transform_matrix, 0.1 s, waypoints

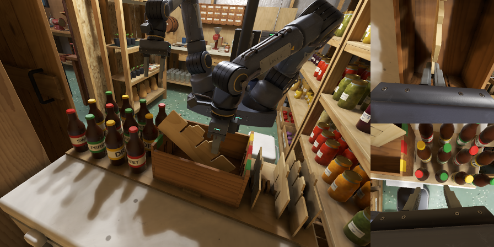R 381 -289 290, 29 5 -95, 17 -98 0, 49. L 548 17 151, 1 -1 -100, -100 -2 -1, 4. Base. Camera 978 63 500, -80 -28 -53, -36 93 5
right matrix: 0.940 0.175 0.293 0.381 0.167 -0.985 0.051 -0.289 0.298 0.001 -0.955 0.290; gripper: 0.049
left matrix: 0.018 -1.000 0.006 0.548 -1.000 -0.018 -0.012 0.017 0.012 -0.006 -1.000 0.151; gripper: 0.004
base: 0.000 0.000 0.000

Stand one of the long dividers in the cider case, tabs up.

right matrix: 0.940 0.175 0.292 0.380 0.167 -0.985 0.052 -0.289 0.297 0.000 -0.955 0.289
left matrix: 0.012 -1.000 -0.005 0.546 -1.000 -0.012 -0.003 0.017 0.003 0.005 -1.000 0.121; gripper: 0.000
